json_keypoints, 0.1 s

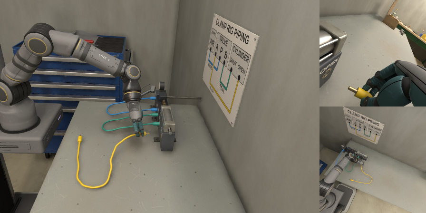R 550 -149 67, 21 -7 -98, -7 -100 5, 8, tips 12 27 105, 21 47 106, 5 49 105. Base. Camera 523 -857 571, 11 87 -48, 99 -8 9
{"arm": {"points": [525.1, -140.7, 183.6, 551.1, -134.7, 65.8, 549.0, -163.0, 67.3], "thumb": [11.7, 27.1, 104.7], "index": [20.8, 47.1, 106.2], "middle": [5.3, 49.0, 105.2]}, "base": [0.0, 0.0, 0.000]}

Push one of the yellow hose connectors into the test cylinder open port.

{"arm": {"points": [533.9, -139.4, 174.6, 559.3, -138.5, 56.9, 557.4, -158.4, 58.0], "thumb": [14.9, 43.0, 99.7], "index": [18.7, 37.6, 103.2], "middle": [4.6, 43.2, 102.6]}, "base": [0.1, 0.1, 0.000]}
